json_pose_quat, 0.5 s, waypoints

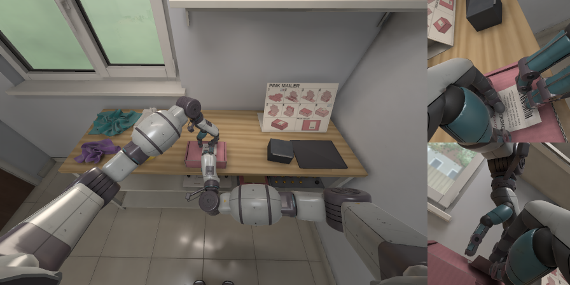R 609 36 863, 85 0 -53, 53 -1 85, 0, tips 22 47 152, 30 63 154, 6 64 155. L 681 53 854, -6 22 -97, -23 95 23, 29, tips 22 -32 154, 30 -81 154, 6 -83 154. Base. Head 1 50. Camera 141 1 1514, 64 1 -76, 2 -100 0
{"right": {"position": [0.609, 0.036, 0.863], "rotation": [0.342, 0.621, 0.615, 0.345], "gripper": 0.000, "thumb": [0.022, 0.047, 0.152], "index": [0.030, 0.063, 0.154], "middle": [0.006, 0.064, 0.155]}, "left": {"position": [0.681, 0.053, 0.854], "rotation": [0.017, 0.119, -0.986, -0.114], "gripper": 0.029, "thumb": [0.022, -0.032, 0.154], "index": [0.030, -0.081, 0.154], "middle": [0.006, -0.083, 0.154]}, "base": [0.000, 0.000, 0.000], "head": [0.019, 0.872]}

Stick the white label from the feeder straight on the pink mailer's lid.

{"right": {"position": [0.611, 0.036, 0.867], "thumb": [0.022, 0.046, 0.152], "index": [0.030, 0.064, 0.154], "middle": [0.006, 0.065, 0.155]}, "left": {"position": [0.680, 0.056, 0.847], "rotation": [0.017, 0.118, -0.985, -0.121], "gripper": 0.034, "index": [0.030, -0.089, 0.155], "middle": [0.006, -0.085, 0.156]}}
